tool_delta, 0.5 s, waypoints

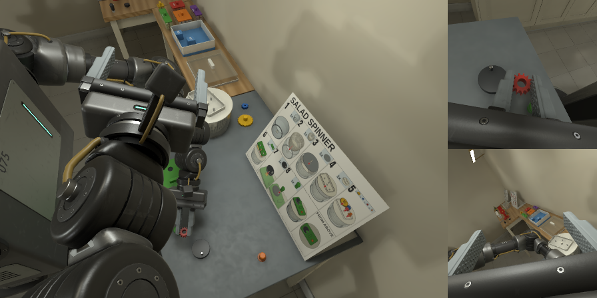R -95 216 290, -2 7 100, 95 31 0, 110. L -129 737 242, -11 60 -79, -99 1 14, 23. Camera 818, -1 81 59, 100 2 0

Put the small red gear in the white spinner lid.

R500500499 L453501363553500459477
